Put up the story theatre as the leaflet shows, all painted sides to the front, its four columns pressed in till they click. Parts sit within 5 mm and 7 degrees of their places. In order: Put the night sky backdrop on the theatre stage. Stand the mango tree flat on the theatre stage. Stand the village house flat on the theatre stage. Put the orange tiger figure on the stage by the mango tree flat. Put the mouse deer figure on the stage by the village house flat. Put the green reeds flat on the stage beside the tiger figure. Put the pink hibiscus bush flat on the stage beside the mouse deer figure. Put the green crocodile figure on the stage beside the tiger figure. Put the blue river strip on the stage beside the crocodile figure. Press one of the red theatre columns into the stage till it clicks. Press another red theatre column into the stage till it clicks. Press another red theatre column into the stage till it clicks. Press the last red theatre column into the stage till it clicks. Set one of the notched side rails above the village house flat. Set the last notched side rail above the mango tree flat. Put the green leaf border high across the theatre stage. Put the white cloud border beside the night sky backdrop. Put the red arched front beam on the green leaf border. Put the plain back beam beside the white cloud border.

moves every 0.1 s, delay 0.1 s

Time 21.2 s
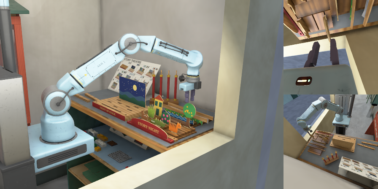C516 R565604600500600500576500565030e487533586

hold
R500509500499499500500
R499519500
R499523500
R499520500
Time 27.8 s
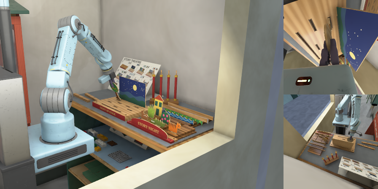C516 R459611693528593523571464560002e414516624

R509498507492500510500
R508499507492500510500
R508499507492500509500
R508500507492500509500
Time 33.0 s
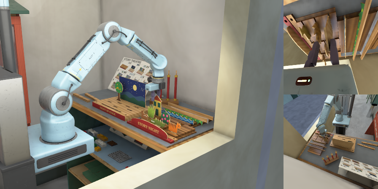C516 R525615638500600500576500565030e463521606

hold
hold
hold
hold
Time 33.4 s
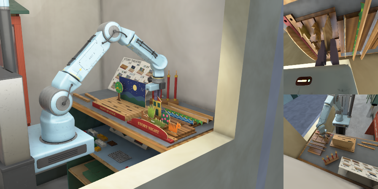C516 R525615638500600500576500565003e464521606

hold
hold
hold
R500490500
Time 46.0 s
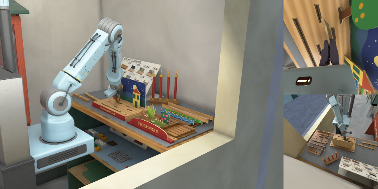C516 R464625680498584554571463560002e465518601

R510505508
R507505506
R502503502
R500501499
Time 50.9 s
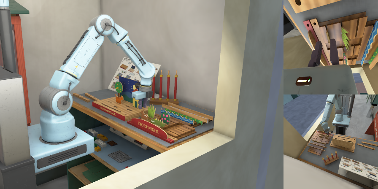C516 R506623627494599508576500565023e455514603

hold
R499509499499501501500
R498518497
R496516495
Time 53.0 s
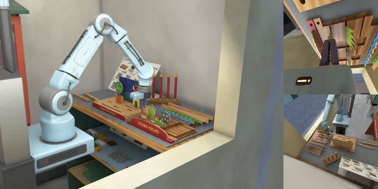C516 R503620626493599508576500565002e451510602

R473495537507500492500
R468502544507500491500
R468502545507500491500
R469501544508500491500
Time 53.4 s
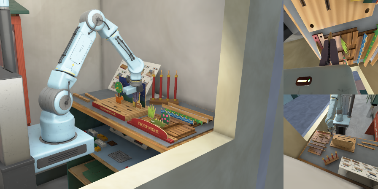C516 R492617642505598517576485564002e440507605

R469501543508500492500
R469502541507500492500
R471503539507500492500
R479508529505500494500
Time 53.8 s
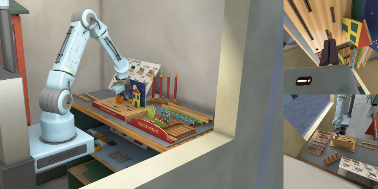C516 R478618661517595528573469561002e430508611

R488513517503500497500
R495509508
hold
hold
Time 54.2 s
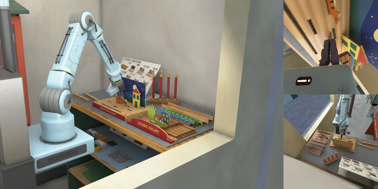C516 R473622668521593531571463560002e429510614

hold
R505501503500499499500
R508503505
R508504505
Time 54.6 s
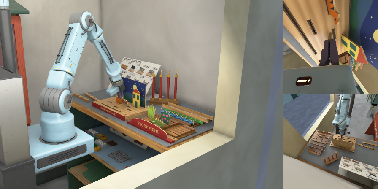C516 R474622668522592532570463560002e431511615

R505505504
R502504502
R500502501
R499501499501500500500
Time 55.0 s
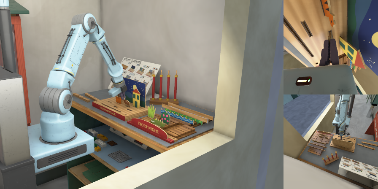C516 R476624670522592531570463560002e432512616

R499501499500500501500
R501501500497500505500
R502500503493499508500
R504499504492500509500
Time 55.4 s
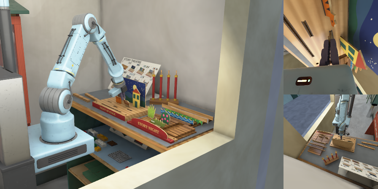C516 R476624670517594529572468561002e432514618

R504499504492500509500
R505500503492500509500
R505501503492500510500
R504501504492500510500
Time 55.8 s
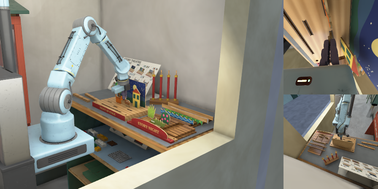C516 R478624671504599517575486565002e433518623

R504501504492500509500
R503504502495500505500
R502507501
R500508500
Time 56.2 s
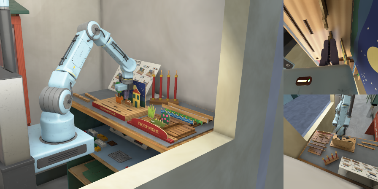C516 R480625673493599508576500565002e436523627

R500507500
hold
R500501500
hold
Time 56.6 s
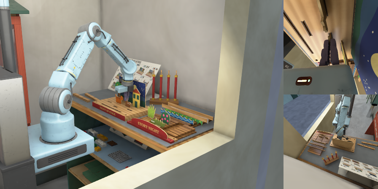C516 R480627673493599508576500565002e437524627

hold
R500501500500500500510
R500501500500500500503
R500497500
R501491501
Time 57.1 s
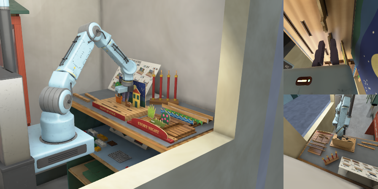C516 R480627673493599508576500565008e437524627

R501481501
R500471501
R501461499500500500517
R502454497
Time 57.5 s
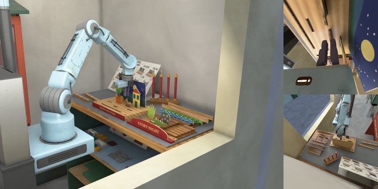C516 R480615673493599508576500565008e434518623

R510458489
R522471477499500499500
R531488468498500498500
R534501464497500498500
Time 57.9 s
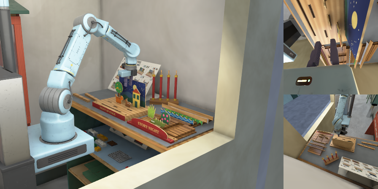C516 R489602664495600507576500565025e435512615

R536508462497500498500
R537510461498500498500
R535509462498500498500
R535509462498500498500
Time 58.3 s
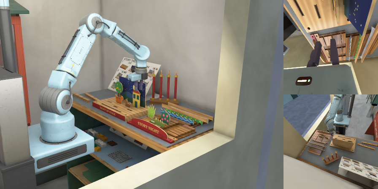C516 R504605647498600503576500565025e444513611

R535511464498500498500
R532513467498500498500
R523517476
R511522488
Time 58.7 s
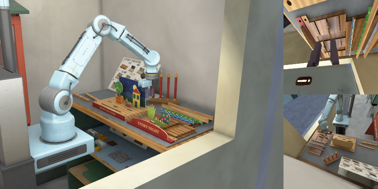C516 R518611633500600501576500565025e453516609

R503519497
R500509500
hold
hold
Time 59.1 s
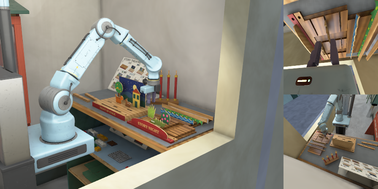C516 R518617632500600501576500565025e456518610

hold
R500510500
R499521500499501500500
R499527500
R499527500
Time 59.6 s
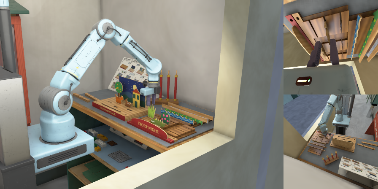C516 R518623632500600500576500565025e458522612

R499524499
R498521498
R495515496
R494508494
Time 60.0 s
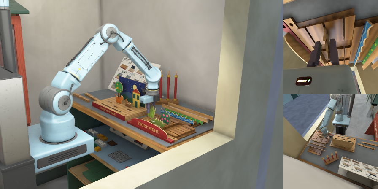C516 R517633631500600500576500565025e461525614

R495503496
hold
hold
R500499500499500500475
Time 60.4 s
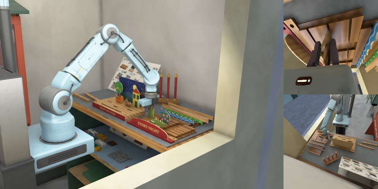C516 R516634630500600500576500565025e461525614

hold
R500500501500500500500
hold
hold
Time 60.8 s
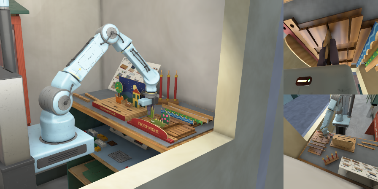C516 R516634630500600499576500565003e460525614

hold
hold
hold
R501491500
R500481500
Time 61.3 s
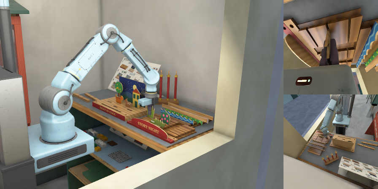C516 R516634630500600499576501565002e460524614

R497472502
R491471507501500499500
R478481519502500497500
R464494531504500496500
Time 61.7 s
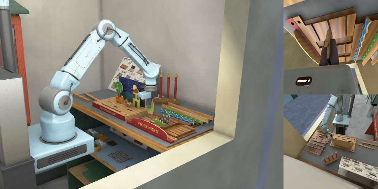C516 R513622632501600501576498565002e452518612

R458501536504500495500
R458501535504500495500
R459500535505500495500
R458501536505500495500
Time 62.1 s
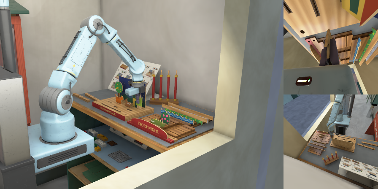C516 R495622648509599507576489564002e437514616

R458501536504500495500
R458500536504500495500
R458501535505500495500
R458501535505500495500
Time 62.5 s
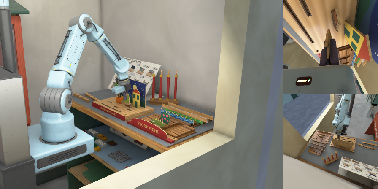C516 R476622664517598513574479563002e422514621

R457500536504500494500
R457500536504500494500
R459501534504500495500
R464502531504500496500
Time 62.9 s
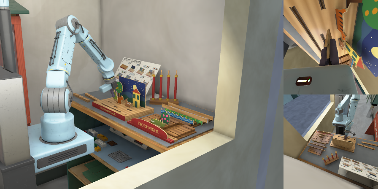C516 R458622679525595519572468561002e403518627

R472507524503500497500
R483513515502500498500
R493510507
R498503502
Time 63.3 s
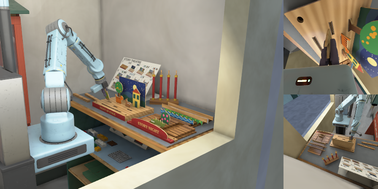C516 R447626688529593523571463560002e395523630

hold
hold
R504501502500499499500
R508503504
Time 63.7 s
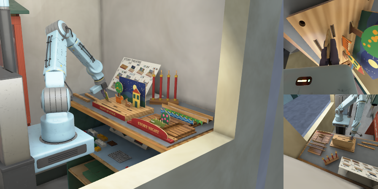C516 R447626689529593523571463560002e395523631

R508505505
R505505504
R502503502
R501502500
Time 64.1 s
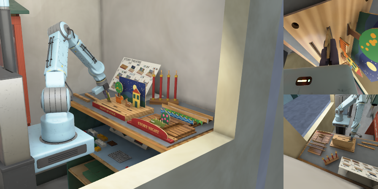C516 R450628691530593523570462560002e397525633

R499501499
R499501499500500501500
R500501500497500504500
R502500501493500508500
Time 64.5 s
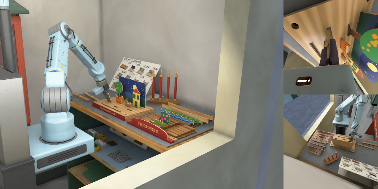C516 R450629690528593523571463561002e399525633

R502500502492500510500
R502500502492500510500
R503501502492500509500
R503501502492500509500
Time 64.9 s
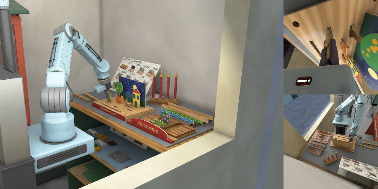C516 R451628691514598511575482564002e406528635

R502501502492500509500
R502501502493500509500
R502505502495500506500
R501508501
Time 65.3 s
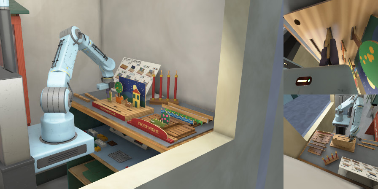C516 R452629692501600500576499565002e412532639

R500508501
R501505500
R501503500
hold
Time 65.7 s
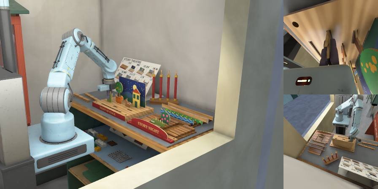C516 R452632692500600499576500565002e413533640

hold
R500501500500499500510
R500501500500499500503
R500497500
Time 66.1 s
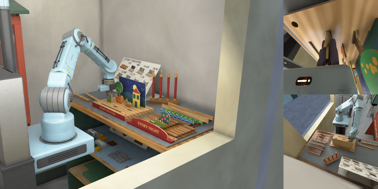C516 R452632692500600499576500566013e413533640

R501491501
R501481501
R501470500
R503461497500501500516
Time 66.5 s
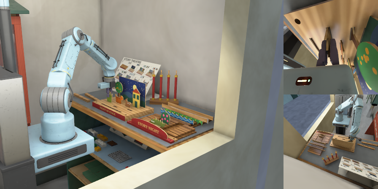C516 R453624692500600499575500566008e412530637

R508456492
R518466482500500500500
R530484471
R538499464500500500500
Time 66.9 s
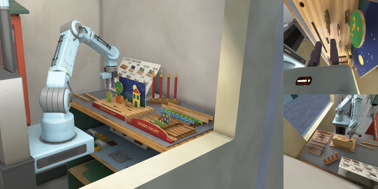C516 R460610685501600499576500565024e415521629

R539504462
R538505462
R538505463
R539505462
